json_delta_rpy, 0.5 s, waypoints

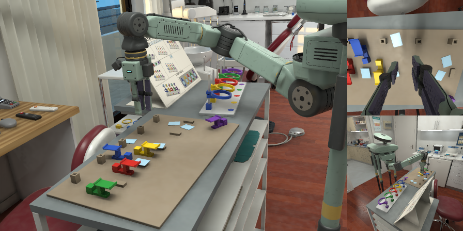R 635 289 123, 0 0 -100, 31 -95 0, 28. Base. Camera -137 894 468, 67 -64 -37, -71 -70 -7

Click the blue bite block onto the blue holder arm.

{"arm": {"position": {"x": -59.9, "y": 110.3, "z": -35.7}, "rotation": {"roll": 0.1, "pitch": -0.2, "yaw": 7.7}}, "base": {"forward": -0.2, "left": -0.2, "turn_left": 0.0}}
